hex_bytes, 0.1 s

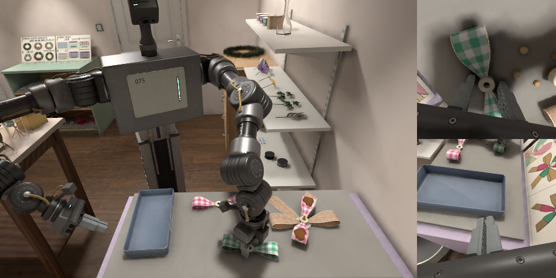R -334 581 465, 76 64 6, 28 -25 -93, 3. L 97 658 442, 0 100 0, 67 0 74, 39. Base. Camera 688, -2 53 85, 100 4 0

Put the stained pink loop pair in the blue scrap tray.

800800800800800800F0C7F68067D0800800800A55800800800
